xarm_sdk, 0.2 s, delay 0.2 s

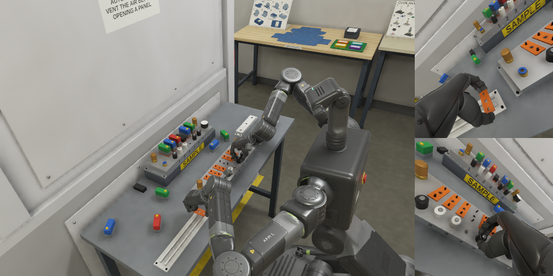R 432 -58 53, 3 -1 -100, 100 -3 3, 13, tips 15 35 123, 23 62 125, 6 63 125, -10 43 56, -22 42 51. L 432 282 43, 0 0 -100, -100 -1 0, 54, tips 15 -11 124, 24 -80 125, 6 -80 125, -10 -41 58, -21 -41 52. Base. Camera -56 893 970, 46 -66 -60, -84 -53 -6
right.set_servo_cartesian([431.7, -57.8, 53.1, 178.1, 0.6, 88.0])
right.set_gripper_position(116)
right.move_thumb(15.0, 34.6, 123.2)
right.move_index(23.2, 62.4, 125.0)
right.move_middle(6.0, 63.0, 124.7)
right.move_ring(-10.0, 43.2, 55.6)
right.move_little(-21.8, 41.6, 51.1)
left.set_servo_cartesian([431.5, 281.5, 43.4, 180.0, -0.2, -89.7])
left.set_gripper_position(476)
left.move_thumb(15.3, -11.1, 124.4)
left.move_index(23.7, -79.9, 125.4)
left.move_middle(5.8, -79.6, 125.5)
left.move_ring(-10.0, -40.7, 57.7)
left.move_little(-21.4, -40.6, 52.3)
base.move(0.0, 0.0, 0.0)

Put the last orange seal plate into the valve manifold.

right.set_servo_cartesian([431.4, -57.9, 54.8, 177.9, 0.5, 87.9])
right.set_gripper_position(120)
right.move_thumb(15.6, 33.3, 123.5)
right.move_index(24.5, 63.0, 125.2)
right.move_middle(5.5, 63.4, 124.8)
right.move_ring(-10.3, 42.7, 55.6)
right.move_little(-21.4, 41.3, 51.7)
left.set_servo_cartesian([430.9, 281.5, 43.5, 180.0, -0.2, -89.7])
left.set_gripper_position(341)
left.move_thumb(15.4, -21.2, 123.4)
left.move_index(23.2, -74.8, 125.2)
left.move_middle(6.0, -74.6, 124.5)
left.move_ring(-10.1, -41.9, 56.2)
left.move_little(-21.5, -41.9, 50.9)
base.move(0.1, -0.1, 0.0)
